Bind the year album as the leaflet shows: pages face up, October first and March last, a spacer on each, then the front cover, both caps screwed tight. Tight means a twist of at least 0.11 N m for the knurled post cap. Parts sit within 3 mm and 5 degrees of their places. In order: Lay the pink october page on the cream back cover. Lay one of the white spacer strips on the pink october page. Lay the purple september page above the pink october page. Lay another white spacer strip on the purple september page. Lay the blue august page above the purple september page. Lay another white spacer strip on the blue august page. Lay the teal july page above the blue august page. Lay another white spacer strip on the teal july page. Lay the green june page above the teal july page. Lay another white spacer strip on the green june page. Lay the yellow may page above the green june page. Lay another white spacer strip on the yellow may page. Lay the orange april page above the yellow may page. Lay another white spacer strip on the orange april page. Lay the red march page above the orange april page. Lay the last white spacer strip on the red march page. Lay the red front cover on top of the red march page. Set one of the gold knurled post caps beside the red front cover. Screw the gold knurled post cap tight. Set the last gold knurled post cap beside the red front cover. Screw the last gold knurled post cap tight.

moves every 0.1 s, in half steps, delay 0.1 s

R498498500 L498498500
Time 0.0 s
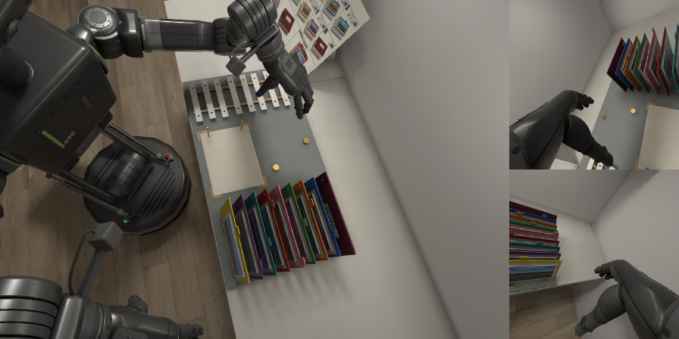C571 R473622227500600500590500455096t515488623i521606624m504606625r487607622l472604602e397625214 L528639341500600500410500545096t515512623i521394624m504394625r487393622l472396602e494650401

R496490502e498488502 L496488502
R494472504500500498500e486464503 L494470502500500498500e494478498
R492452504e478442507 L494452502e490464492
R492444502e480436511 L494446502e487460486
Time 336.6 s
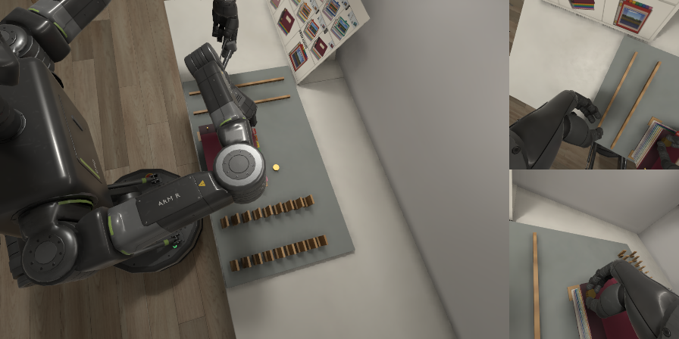C571 R506678350500600499584499446011t514533624i525557625m506559624r490543556l478542551e501617289 L492662398485567428484426435015t515468625i524438626m506438626r490459566l479460559e418627426

hold
hold
hold
R500498496500496500500t502508498i499497499m500497499e500492498
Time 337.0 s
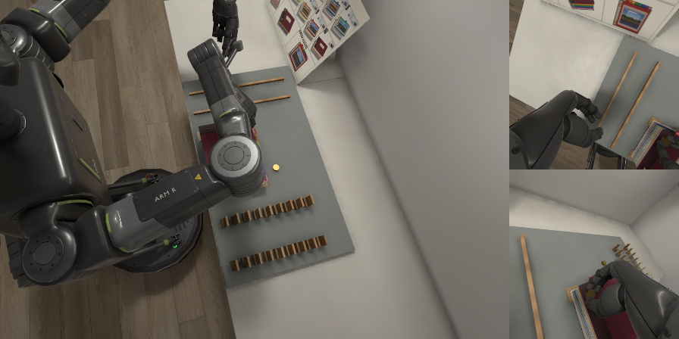C571 R506678350500600499581499442011t514532624i525557625m506559624r490543556l478542551e501617290 L492662398485567428484426435015t515468625i524438626m506438626r490459566l479460559e418627426

R500498496500494500500t500502500i500499500m500499500e498486500
Rt500499500i500501500m500501500e498488500
R500498498500494500500t500499500i500502500m500502500
R500500498500478502500t500499500i500503500m500502500e502484492
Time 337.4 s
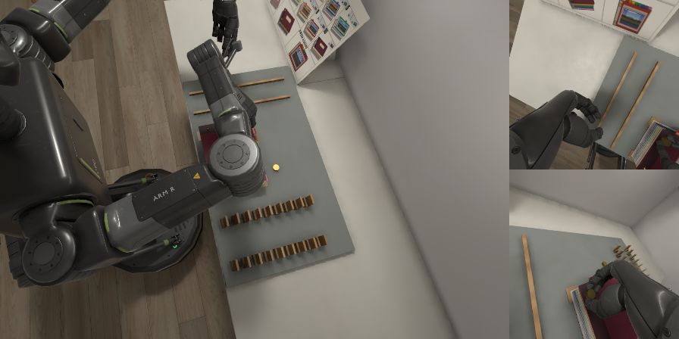C571 R506678350500600499583499444014t514530625i525558626m506560625r490543556l478542551e501614289 L492662398485567428484426435015t515468625i524438626m506438626r490459566l479460559e418627426

R500498498500456502500t500498500i500503500m500503500
R500498496500424500500t500494500i500508500m500506500r500499502l500499502
R498498496500398500500t501494499i499508500r500499504l500499504
R498498496500386500500t501498500i499505500r500499503l500499503
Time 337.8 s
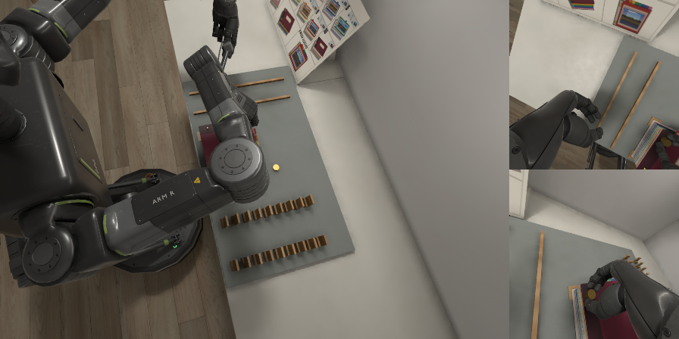C571 R506678350500600499598500480024t514526625i525564626m506565625r490542558l478541553e504610280 L492662398485567428484426435015t515468625i524438626m506438626r490459566l479460559e418627426

R500496498502382502500r500499506l501498503
R500496498502382502500m500501501l501498503e524506393
R498496498502382502500t500501500r500499505l501499503
R498496498502394500500r500500502e509508420
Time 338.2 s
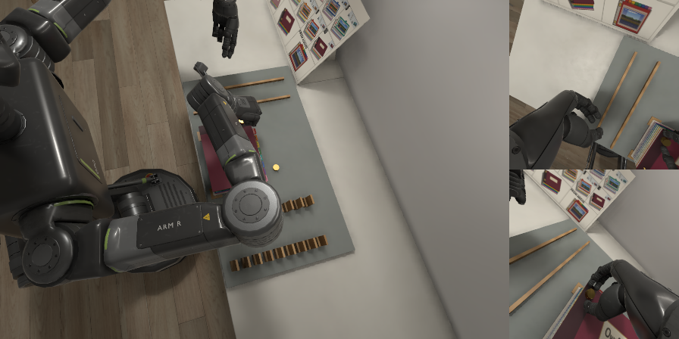C571 R506678350500600498581501559027t515525625i524568626m506568625r490540564l479539557e509611259 L492662398485567428484426435015t515468625i524438626m506438626r490459566l479460559e418627426

R498498498502404500500r500500501l500500501
R500498500500412502500r500500501l500500501
R500498500500420502500
R502496500502426502500
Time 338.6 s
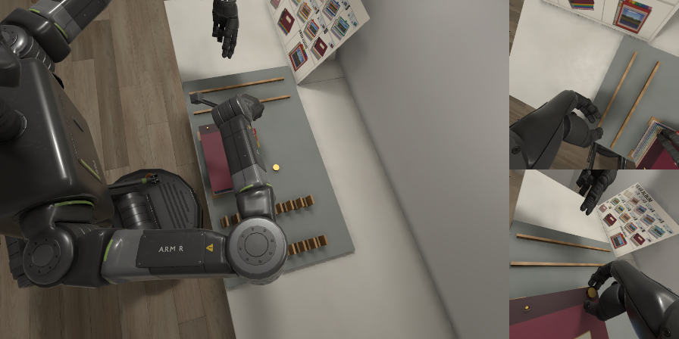C571 R506678350501600498527502596027t515526625i524568626m506568626r490540566l479539559e510613250 L492662398485567428484426435015t515468625i524438626m506438626r490459566l479460559e418627426

R500498498502426502500e504526498
R502498498502422502500
R500496500502420500500
R498498498500414500500
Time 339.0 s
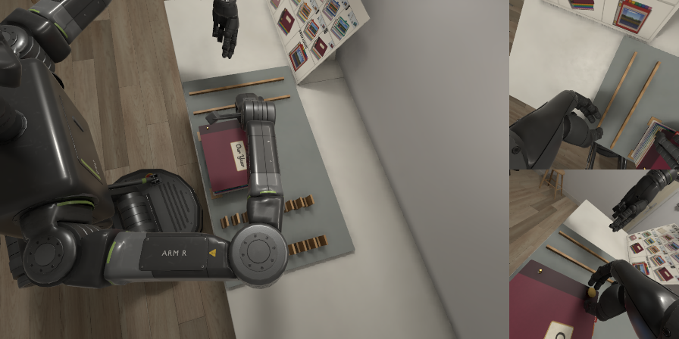C571 R506678350500600499474501597027t515526625i524568626m506568626r490540566l479539559e511621251 L492662398485567428484426435015t515468625i524438626m506438626r490459566l479460559e418627426

R498498498500402500500e499542566
R498498498500392500500
R498498500500386500500
R498500500498382500500e470510619
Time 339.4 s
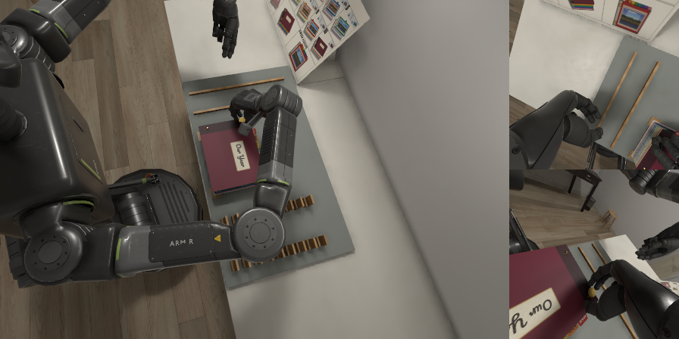C571 R506678350501600500418501558027t515526625i524568626m506568626r490540566l479539559e510628267 L492662398485567428484426434015t515468625i524438626m506438626r490459566l479460559e418627426

R498498498498380500500
R498496498498384500500
R498498498498406500500e456490596
R500498496498434498500
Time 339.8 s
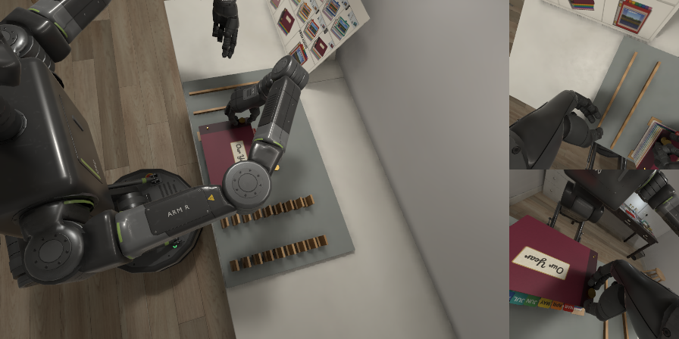C571 R506678350499600500402499481027t515526625i524568626m506568626r490540566l479539559e502628289 L492662398485567428484426435015t515468625i524438626m506438626r490459566l479460559e418627426

R502498494498464496500
R500498496
R500498498500498498500
hold
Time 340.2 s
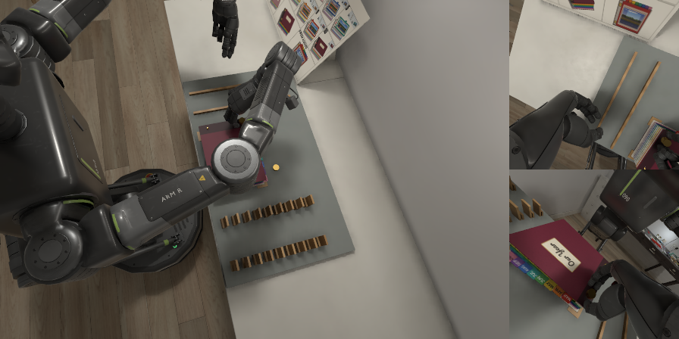C571 R506678350500600500409500459027t515526625i524568626m506568626r490540566l479539559e500627293 L492662398485567428484426435015t515468625i524438626m506438626r490459566l479460559e418627426

Rt500501500i500499500m500499500
R498498496500502500500t500506500i500494500m500494500
R498498496500506500500
R498500496t500505500i500494500m500494500
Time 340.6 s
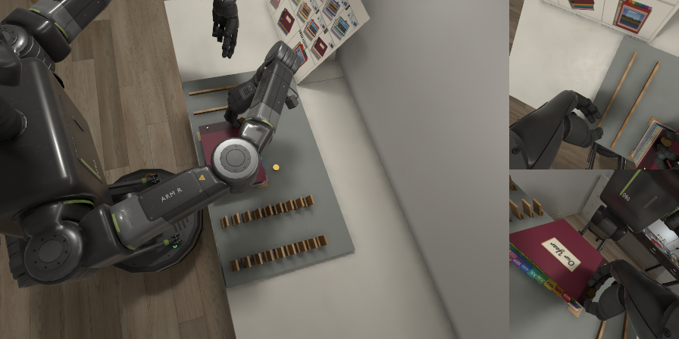C571 R506678350500600500408500460020t515529625i524564626m506564626r490540566l479539559e500627293 L492662398485567428484426435015t515468625i524438626m506438626r490459566l479460559e418627426

Rt500505500i500494500m500494500
Rt500501500i500494500m500494500
Rm500499499
R498498496502514500500t500508498i499497499m500496498r500500499
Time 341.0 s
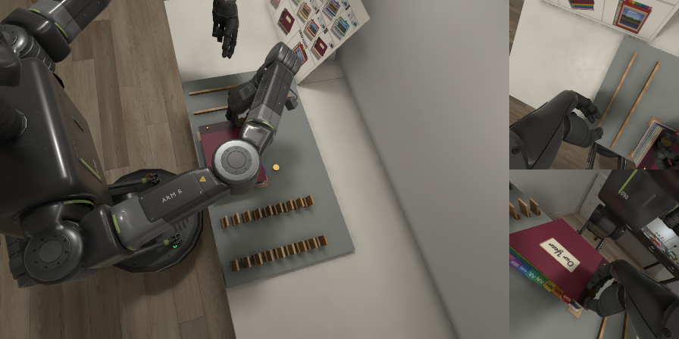C571 R506678350500600500408500461014t515531625i524559626m506560627r490540566l479539559e500627293 L492662398485567428484426435015t515468625i524438626m506438626r490459566l479460559e418627426

R500498498502534500500t501514496i498495498m500494497r500500497l500501498
R500498498500564500500t501515495i498495497l501500497e526504447
R500498498500592500500t501512497i499495498r500500497l501501497
R498498496500610500500t501510497r500500497l501501498e540504390
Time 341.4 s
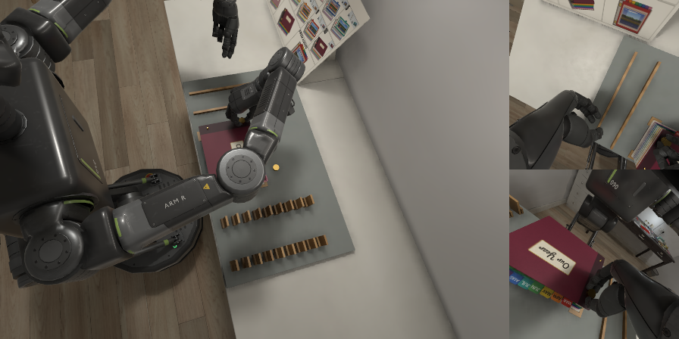C571 R506678350501600499400500492011t515533624i524559626m507560626r490540563l479539557e505628282 L492662398485567428484426435015t515468625i524438626m506438626r490459566l479460559e418627426

R498498496502618500500t502512497i499494498m499493497r500500497l500500498
R500498496502618500500t502513496i499494498m499492497r500500497l500500498e524490381
R500498498502618500500t503515495i498493497m499492496r500500497l500500498
R498496498502610500500l500501498e507452416
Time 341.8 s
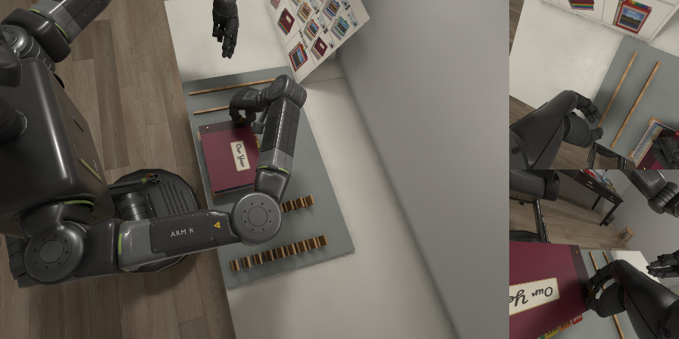C571 R506678350500600499426501568011t514533624i524558625m506560626r490540560l479540554e511626259 L492662398485567428484426435015t515468625i524438626m506438626r490459566l479460559e418627426

R498498498502594500500r500501498l500501498
R500496498502582500500e495432466
R500496498500578500500
R498496498502572500500m500493497r499501499l500501499
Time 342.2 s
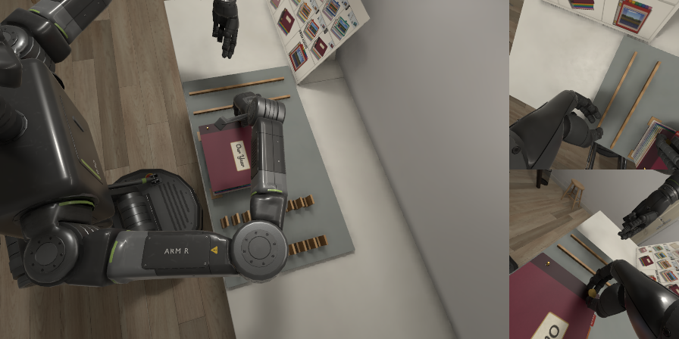C571 R506678350500600499483501598011t515533624i524558625m506559625r491541558l479541552e510612250 L492662398485567428484426435015t515468625i524438626m506438626r490459566l479460559e418627426

R498498498500568500500
R498498498500570500500e494476512
R498498498500574500500m500492497r500501499
R498496498502580500500
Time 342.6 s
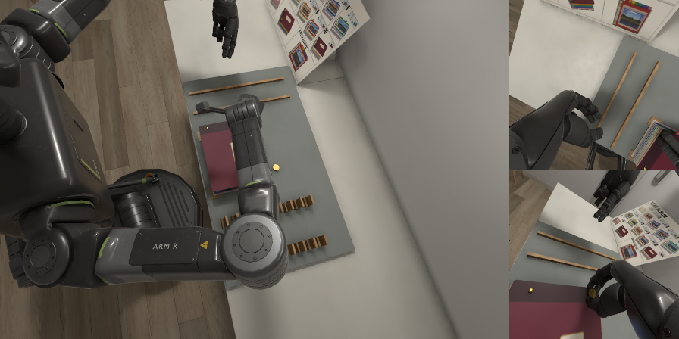C571 R506678350500600499531501595011t514534624i524558625m506560625r490542557l478542551e508606252 L492662398485567428484426435015t515468625i524438626m506438626r490459566l479460559e418627426

R498496498500588500500
R500498498500602500500
R500498498500612500500e485492591
R500496498500620500500
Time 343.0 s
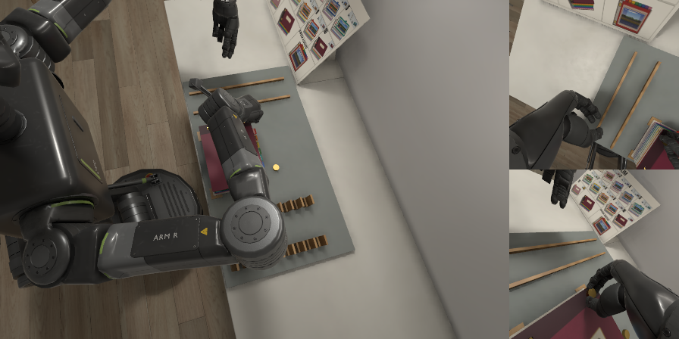C571 R506678350499600500582500557011t515534624i524559625m506560626r490542556l478542551e507605265 L492662398485567428484426435015t515468625i524438626m506438626r490459566l479460559e418627426

R500496498498620500500e472502607
R500496498498620500500
R498496496498614500500e468518593
R498496496498592500500
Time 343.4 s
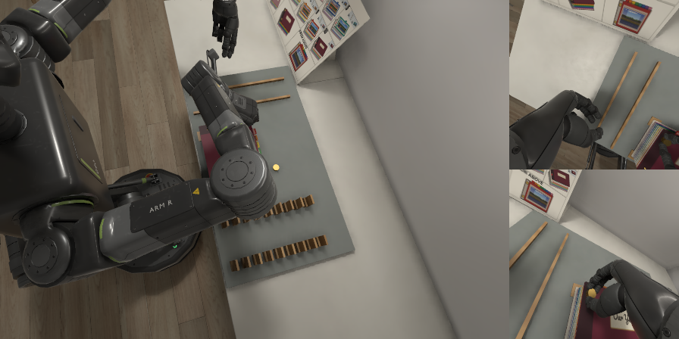C571 R506678350500600501598501478011t515533624i524558625m506559625r490542556l478542551e502607284 L492662398485567428484426435015t515468625i524438626m506438626r490459566l479460559e418627426

R498496496498564500500
R498496496498534500500
hold
hold
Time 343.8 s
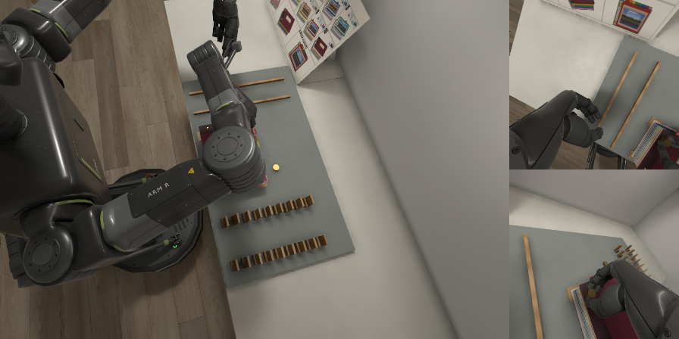C571 R506678350500600500582500443011t515533624i524558625m506559625r490542556l478542551e499609290 L492662398485567428484426435015t515468625i524438626m506438626r490459566l479460559e418627426

R498496496500498500500t502513496i499493498m500493497
R498496496500496500500t501506499i499497499m500497499
Rt500499500i499500500m500501500
R498498498500494502500i500501500
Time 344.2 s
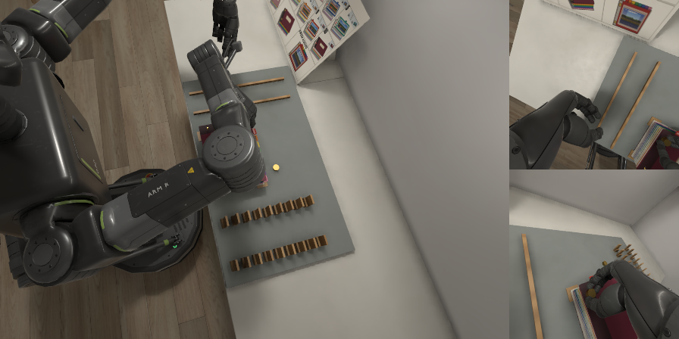C571 R506678350500600500583500444012t515532625i524559625m506560626r490542556l478542551e500609290 L492662398485567428484426435015t515468625i524438626m506438626r490459566l479460559e418627426

R498498498500478500500t500499500i500501500m500502500
R498498498502456500500t500498500i500502500m500502500
R500498496502424500500t500496500i500503500m500504500e518480451
R500498496500400502500t500494499i500507499m500507499r500500503l500499504
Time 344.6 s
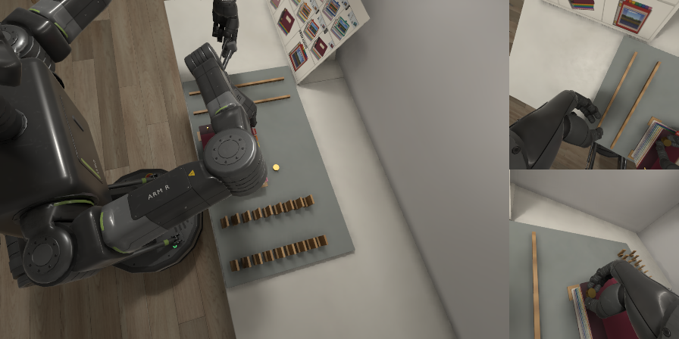C571 R505678350500600500593500463017t515530625i524562626m506563626r490542556l478542551e502607284 L492662398485567428484426435015t515468625i524438626m506438626r490459566l479460559e418627426

R500496496500386500500t500496500m500505500r500499504l500499503e527482413
R500498498502382500500t500498500i500504500m500502500r500500505l501498506
R500498498502380500500r500499505l500499503e524500395
R498498496500384500500r500500503l500500503
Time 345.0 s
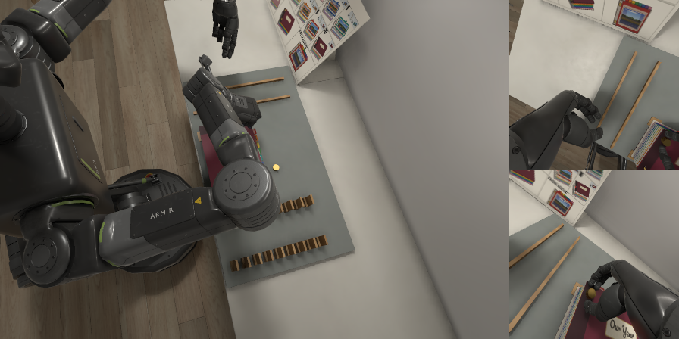C571 R506678350500600499591501541028t515525624i524568625m506568626r490542561l478540556e507605265 L492662398485567428484426435015t515468625i524438626m506438626r490459566l479460559e418627426

R498496496502398500500r500500502l500500502e509506426
R498500498502410502500r500500502e504500446
R502498498502418502500l501500501
R502496498500426502500r500499501l501500501
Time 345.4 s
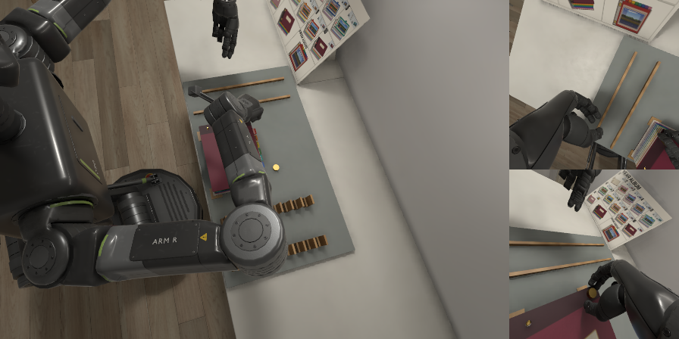C571 R505678350500600499542501591028t515525624i524568625m506568626r490541565l478539558e508605253 L492662398485567428484426435015t515468625i524438626m506438626r490459566l479460559e418627426

R502496498500430502500r500499501
R500498500502432500500e512554490
R500498500502430500500
R500500498502426500500
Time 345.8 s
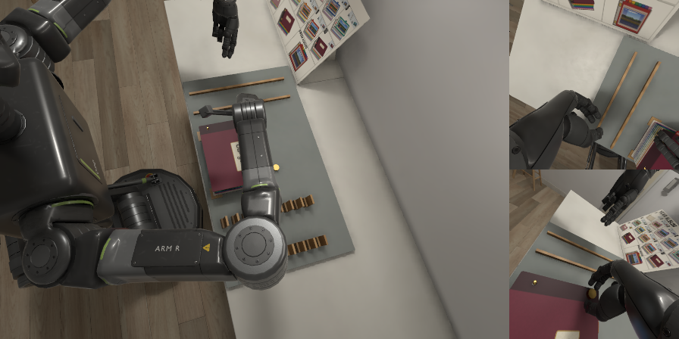C571 R505678350500600499495501600028t515525624i524568625m506568626r490540566l479539559e510613250 L492662398485567428484426435015t515468625i524438626m506438626r490459566l479460559e418627426

R500498498502420500500
R498498498500410500500
R498498498500394500500
R498498500500384500500e488534599
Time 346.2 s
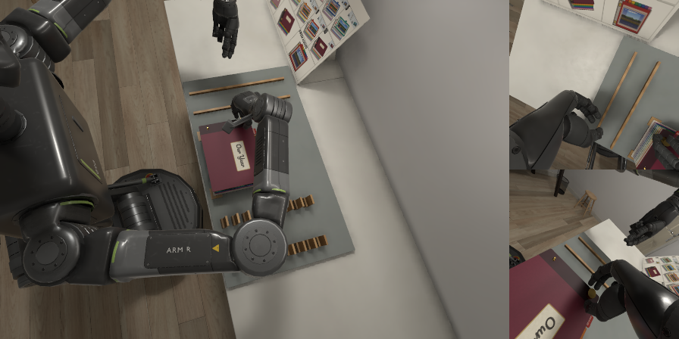C571 R506678350500600499440501580028t515525624i524568625m506568626r490540566l479539559e511626259 L492662398485567428484426434015t515468625i524438626m506438626r490459566l479460559e418627426

R498498500500382500500
R498498500500382498500e469502625
R498500498498380498500
R498496496498394498500
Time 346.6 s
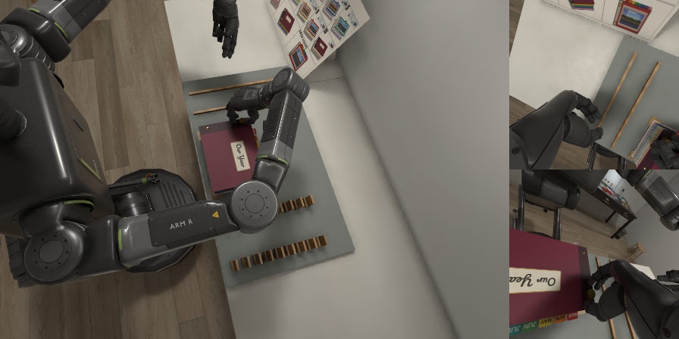C571 R506678350500600501401500510028t515525624i524568625m506568626r490540566l479539559e505628282 L492662398485567428484426435015t515468625i524438626m506438626r490459566l479460559e418627426

R498496496498416498500
R502498496498450498500e474488549
R502498496498476498500
hold
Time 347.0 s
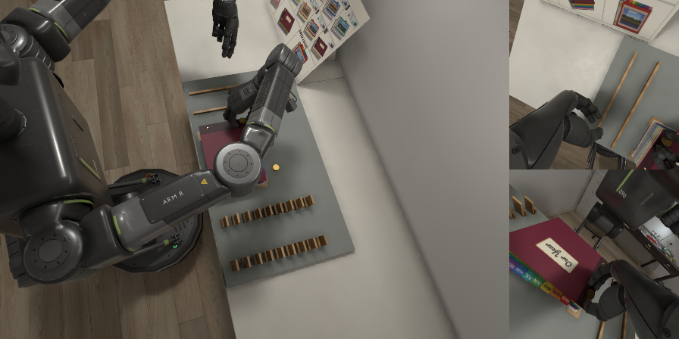C571 R505678350499600500408499461028t515525624i524568625m506568626r490540566l479539559e500626293 L492662398485567428484426435015t515468625i524438626m506438626r490459566l479460559e418627426

hold
hold
R498500498500504498500t500503500i500497500m500496500
R498500498500506498500t500505500i500495500m500494500
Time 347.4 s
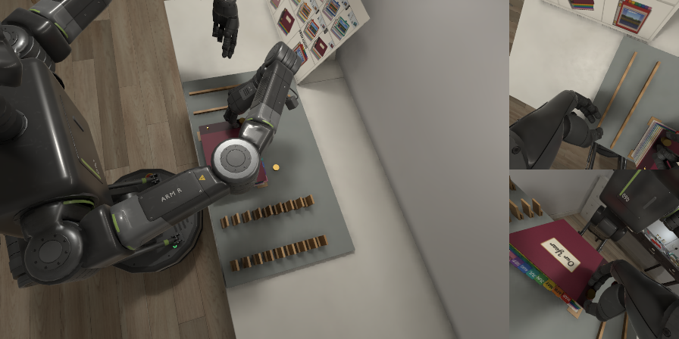C571 R506678350500600500408500460026t515526624i524568625m506567626r490540566l479539559e500626293 L492662398485567428484426435015t515468625i524438626m506438626r490459566l479460559e418627426

Ri500495500m500494500
R498498496500502498500t500504500i500495500m500494500
Rt500501500i500495500m500494500
R498498496500504500500t500499500i500495500m500494500
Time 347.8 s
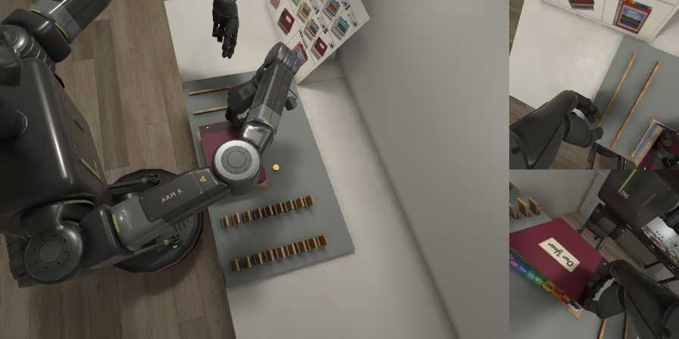C571 R505678350501600500407501462016t515529625i524561625m506559626r490540566l479539559e501626292 L492662398485567428484426435015t515468625i524438626m506438626r490459566l479460559e418627426

R498498498502520500500i500495500m500499499
R500498498502544500500i500494500
R502498496500576500500t500504499i499499499m500496498
R502500496500602500500t501509498i498497498m500494498r500500499l500500499e538506406
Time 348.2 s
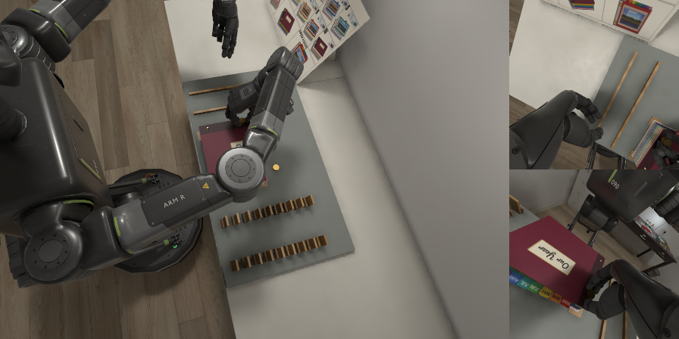C571 R505678350501600499400501490014t515529624i524557626m506558625r490540566l479539559e504628285 L492662398485567428484426435015t515468625i524438626m506438626r490459566l479460559e418627426

R500498498502616500500t501513496i498495497m500492497r500500497l500500497
R500498498502618500500t502514496i499493497m499491496e530492383
R500498496502620500500r500500497l501500497
R500496496502616500500r500500497e510464404
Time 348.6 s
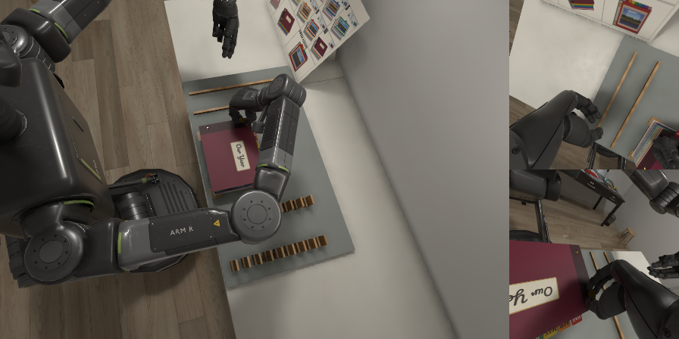C571 R506678350501600498425502566010t515532624i524557625m506557625r490540562l479539556e510626262 L492662398485567428484426435015t515468625i524438626m506438626r490459566l479460559e418627426

R498496496502604500500i498494498l501501498e503446428
R498496496502588500500m500491496r500500497l500500498
R500498496502580500500e493434476
R498498496502574500500r500501497l500500498
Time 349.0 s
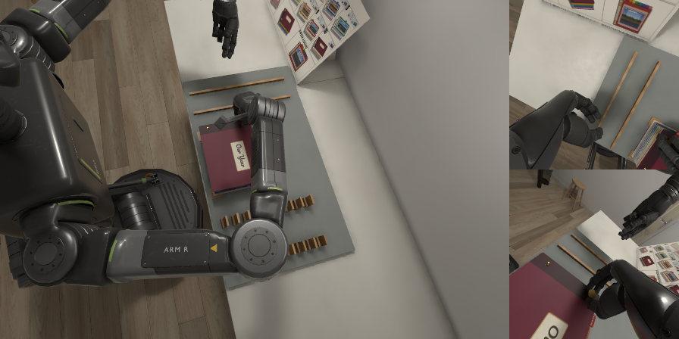C571 R506678350500600499482501598011t515532624i524557625m506557625r490540559l479540554e510614251 L492662398485567428484426435015t515468625i524438626m506438626r490459566l479460559e418627426

R498498496500568500500
R496498496500566500500e489452514
R498498496500568500500t501512497r499501499l500501499e495480514
R498498496500574500500
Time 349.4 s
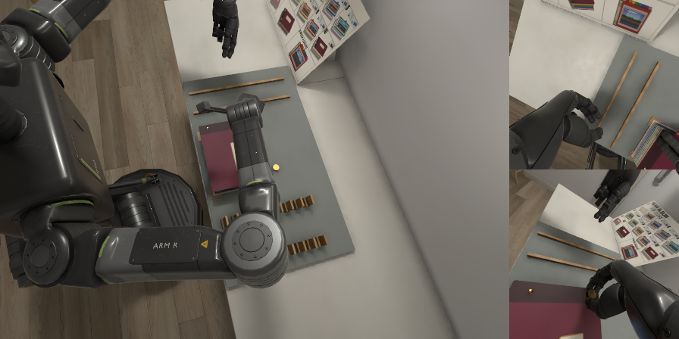C571 R506678350499600499529501596011t515532624i524557625m506558625r490541557l479540552e508605252 L492662398485567428484426435015t515468625i524438626m506438626r490459566l479460559e418627426

R498498496500580498500
R498498496498590498500m500490496r500501499l500501499
R498498496498604498500e487486581
R498498498500614498500
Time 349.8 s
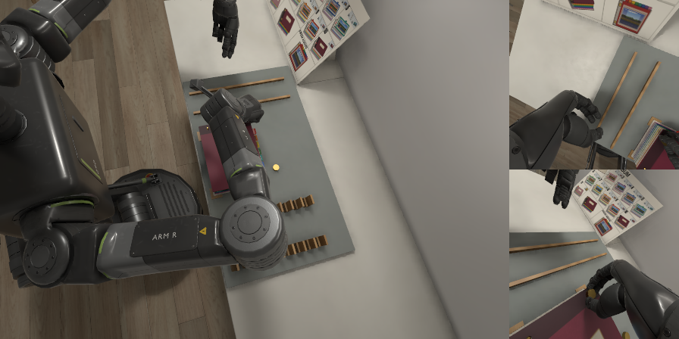C571 R506678350498600500580502560011t514532624i524558625m507558626r490542556l478542551e507604262 L492662398485567428484426435015t515468625i524438626m506438626r490459566l479460559e418627426

R498498498500620498500e474498609
R496498498498620500500
R496498498498620500500e468516601
R496498498498606500500
